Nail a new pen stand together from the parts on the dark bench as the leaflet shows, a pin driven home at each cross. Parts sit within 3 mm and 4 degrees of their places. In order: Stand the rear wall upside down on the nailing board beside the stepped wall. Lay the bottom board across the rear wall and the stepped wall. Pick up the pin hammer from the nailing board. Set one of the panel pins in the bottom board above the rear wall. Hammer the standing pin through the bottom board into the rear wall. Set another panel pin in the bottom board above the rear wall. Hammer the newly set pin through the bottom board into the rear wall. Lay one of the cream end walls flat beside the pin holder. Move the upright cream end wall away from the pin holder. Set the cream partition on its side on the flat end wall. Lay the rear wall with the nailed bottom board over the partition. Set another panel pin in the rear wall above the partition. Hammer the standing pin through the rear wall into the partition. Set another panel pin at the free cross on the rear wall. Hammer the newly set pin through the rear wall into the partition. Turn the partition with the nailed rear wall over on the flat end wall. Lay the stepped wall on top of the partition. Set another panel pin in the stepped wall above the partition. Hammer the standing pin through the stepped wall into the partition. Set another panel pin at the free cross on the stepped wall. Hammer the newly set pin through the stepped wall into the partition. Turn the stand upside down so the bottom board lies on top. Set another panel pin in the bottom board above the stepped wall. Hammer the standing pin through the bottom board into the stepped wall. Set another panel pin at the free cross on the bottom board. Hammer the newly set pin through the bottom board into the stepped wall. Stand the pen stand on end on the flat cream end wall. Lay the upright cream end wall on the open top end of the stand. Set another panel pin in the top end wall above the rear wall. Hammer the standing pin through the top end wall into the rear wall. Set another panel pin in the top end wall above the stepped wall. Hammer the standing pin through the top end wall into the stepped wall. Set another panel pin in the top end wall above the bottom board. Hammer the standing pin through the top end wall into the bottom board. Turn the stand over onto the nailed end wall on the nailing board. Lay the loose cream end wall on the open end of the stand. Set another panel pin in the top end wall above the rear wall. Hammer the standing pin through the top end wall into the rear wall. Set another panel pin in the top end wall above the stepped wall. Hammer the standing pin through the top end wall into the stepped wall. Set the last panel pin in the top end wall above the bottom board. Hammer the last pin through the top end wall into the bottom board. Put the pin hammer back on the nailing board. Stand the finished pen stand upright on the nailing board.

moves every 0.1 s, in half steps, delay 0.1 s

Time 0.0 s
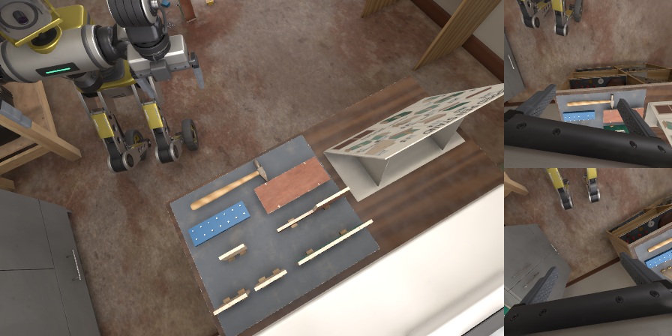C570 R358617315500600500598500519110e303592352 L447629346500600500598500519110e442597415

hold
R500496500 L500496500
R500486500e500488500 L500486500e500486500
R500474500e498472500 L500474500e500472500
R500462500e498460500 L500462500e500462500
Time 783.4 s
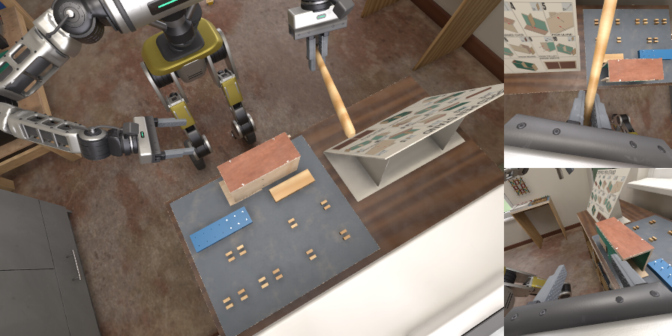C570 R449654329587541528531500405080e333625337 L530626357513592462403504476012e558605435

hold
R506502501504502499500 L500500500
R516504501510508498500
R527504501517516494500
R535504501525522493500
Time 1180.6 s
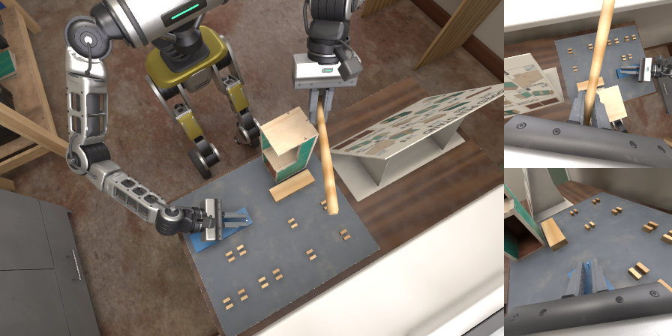C570 R485693278585553507508501400012e379657316 L527622319501590456400500497012e556601403

hold
R500500500500500500497
hold
R500500500500500500497
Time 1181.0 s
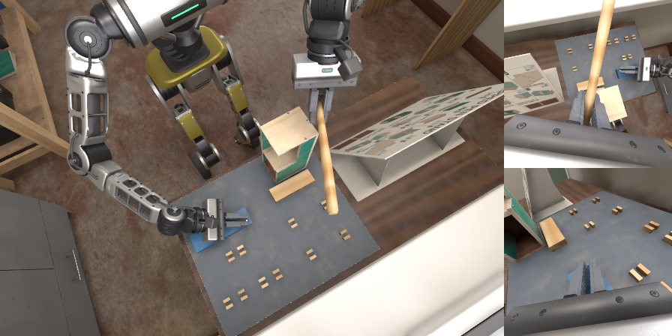C570 R485693278584553507508501400009e380657315 L527622319501590456400500497012e556601403

hold
R498500500500500500497
hold
R500500500
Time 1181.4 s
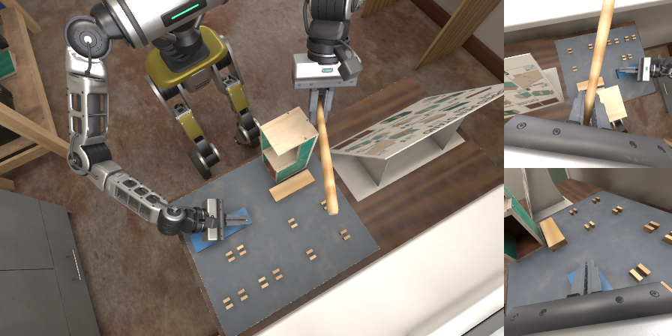C570 R485693278584553507508501400002e380657315 L527622319501590456400500497012e556601403

R500500500500500500506
hold
hold
R500498500
R500490500500500500506
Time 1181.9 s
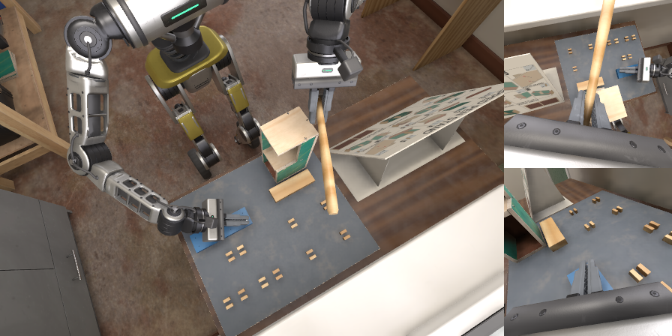C570 R485693278584553507508501400002e380657315 L527622319501590456400500497012e556601403

R500484500
R498482502499500496500
R497484505500500490500
R493490506501500484500
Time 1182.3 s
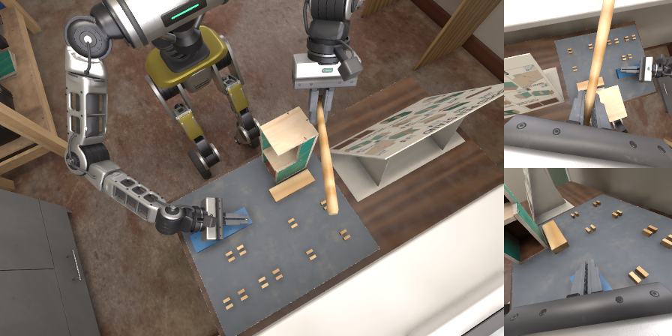C570 R485690279585552507508501400002e379657315 L527622319501590456400500497012e556601403

R493496507502500481500
R495500505
R498504502
R500520502
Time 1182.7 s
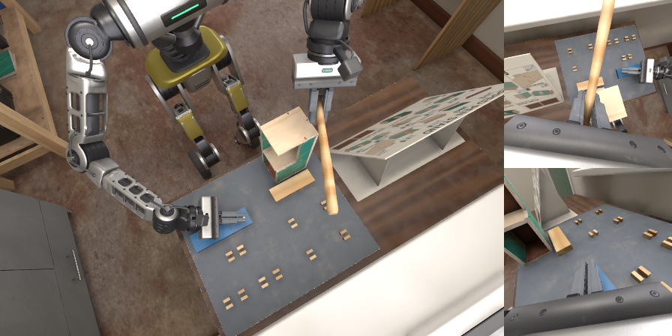C570 R484689280590543508508501400002e377659318 L527622319501590456400500497012e556601403

R500536502
R498532502500500500500
R496528501501500504506
hold
